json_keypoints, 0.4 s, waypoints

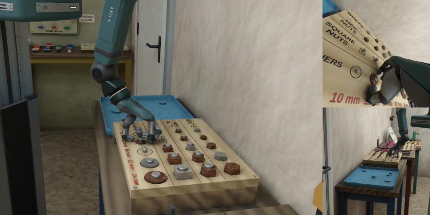R 464 -23 73, 7 -19 -98, 98 18 3, 22, tips 16 21 106, 17 72 107, 6 44 74. Base. Camera 817 -826 486, -32 89 -32, 93 36 5
{"arm": {"points": [456.1, -0.4, 190.8, 443.4, -26.6, 72.5, 484.5, -19.2, 73.8], "thumb": [16.2, 21.3, 106.2], "index": [16.6, 72.4, 107.3], "middle": [5.9, 43.7, 73.9]}, "base": [0.0, 0.0, 0.000]}

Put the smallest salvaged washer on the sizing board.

{"arm": {"points": [443.0, 14.6, 207.9, 430.3, -9.5, 89.1, 471.5, -1.5, 90.5], "thumb": [16.1, 21.4, 106.2], "index": [16.6, 72.5, 107.2], "middle": [6.0, 43.8, 74.1]}, "base": [0.2, 0.0, 0.000]}
